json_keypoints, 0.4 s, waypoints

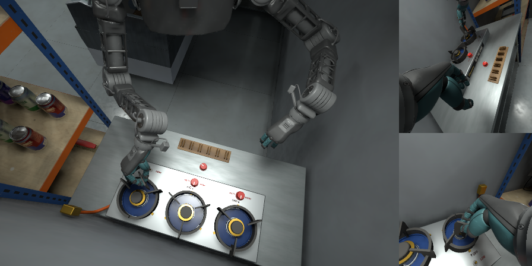R 602 -189 228, 40 15 -90, 43 -90 4, 0, tips 15 39 123, 23 53 125, 6 53 125, -10 43 56. L 486 286 235, 3 8 -100, -52 85 5, 36, tips 15 -22 124, 24 -72 126, 7 -72 126, -10 -40 66. Base. Camera 744 -35 917, -41 7 -91, 8 100 4
{"right": {"points": [553.6, -206.9, 336.7, 597.6, -179.8, 227.9, 606.2, -197.9, 228.7], "thumb": [14.8, 39.4, 123.4], "index": [23.2, 52.9, 125.3], "middle": [6.2, 52.8, 124.9], "ring": [-9.8, 42.7, 55.9]}, "left": {"points": [482.0, 276.8, 354.3, 471.2, 309.7, 236.1, 500.0, 262.1, 233.3], "thumb": [14.8, -21.5, 124.5], "index": [24.2, -72.1, 125.8], "middle": [6.7, -72.4, 125.6], "ring": [-9.9, -40.5, 65.6]}, "base": [0.0, 0.0, 0.000]}

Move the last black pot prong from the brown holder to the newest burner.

{"right": {"points": [617.7, -225.9, 353.1, 669.4, -225.4, 244.3, 667.5, -245.3, 245.2], "thumb": [20.0, 75.4, 103.3], "index": [18.7, 32.7, 115.2], "middle": [4.4, 33.9, 112.9], "ring": [-9.8, 42.8, 55.9]}, "left": {"points": [482.1, 277.2, 354.9, 471.2, 309.9, 236.6, 499.9, 262.5, 233.9], "thumb": [14.8, -20.9, 124.4], "index": [24.2, -72.2, 125.8], "middle": [6.6, -72.5, 125.6], "ring": [-9.8, -40.5, 65.7]}}
